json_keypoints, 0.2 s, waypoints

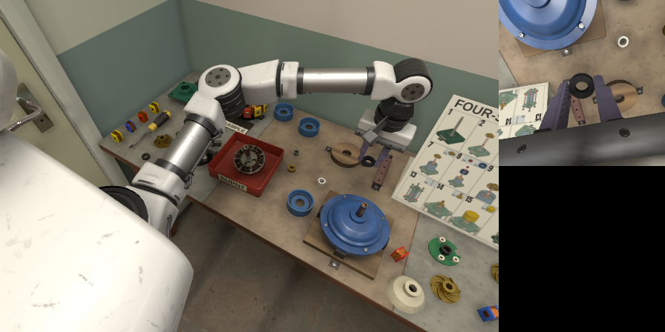R 746 -279 966, 0 1 -100, 2 100 1, 30. Base. Camera 199 -266 1499, 54 34 -77, 53 -85 -1
{"arm": {"points": [746.2, -279.7, 1086.0, 745.4, -303.8, 965.8, 746.4, -254.0, 966.2]}, "base": [0.0, 0.0, 0.000]}

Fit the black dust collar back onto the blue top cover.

{"arm": {"points": [695.8, -292.9, 1098.0, 694.8, -301.9, 977.9, 695.2, -281.9, 978.1]}, "base": [0.0, 0.2, 0.000]}
